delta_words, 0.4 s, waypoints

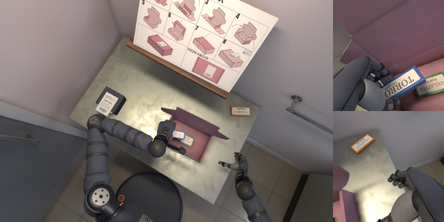R 314 1118 4, -50 77 39, 85 35 38, 90, tips 15 -6 124, 21 99 125, 4 100 125, -13 100 122, -28 99 105. L 28 1103 135, 10 99 -3, -27 0 -96, 34, tips 16 -20 124, 21 -69 126, 4 -69 125, -12 -68 122, -28 -66 110. Base. Camera 1231, 0 98 22, 100 0 0

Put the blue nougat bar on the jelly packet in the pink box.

R right 0t500499500m500500500r500500500l500500500 L right 78 down 10 near 29 cw 11 close 15t499488498i500506499m500503499r500501499l500499500 B500500500
